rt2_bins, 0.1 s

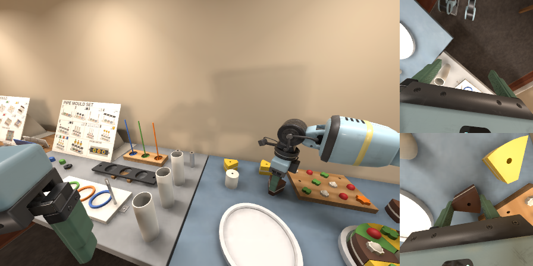R 508 -403 42, 0 0 -100, 50 -87 0, 59. L 340 134 244, 0 0 -100, 0 100 0, 110. Base. Head -16 25. Camera 228 -26 420, 87 -25 -42, -28 -96 0

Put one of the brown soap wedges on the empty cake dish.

0 128 128 135 128 128 128 132 128 128 128 128 128 128 0 128 128 128 128 128
